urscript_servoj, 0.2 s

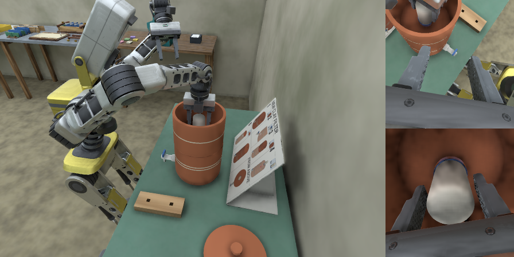R joints 132 10 -122 85 135 -77 147, 439 -27 1074, 0 0 -100, 100 1 0, 60. L joints 131 52 -71 110 -48 85 8, 306 100 1284, 23 -58 -78, -93 -37 0, 50. Torso joints 389. Base. Camera 505 -735 1585, -10 79 -60, 99 13 1
servoj([2.3111, 0.1782, -2.1249, 1.4878, 2.3575, -1.3384, 2.5625]) # right
rq_move(116) # right
servoj([2.2804, 0.9098, -1.2436, 1.9228, -0.8299, 1.4849, 0.1454]) # left
rq_move(140) # left
set_torso([0.389])
set_base([0.000, 0.000, 0.0000])

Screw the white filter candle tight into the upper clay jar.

servoj([2.3148, 0.1829, -2.1233, 1.4994, 2.3538, -1.3275, 2.5689]) # right
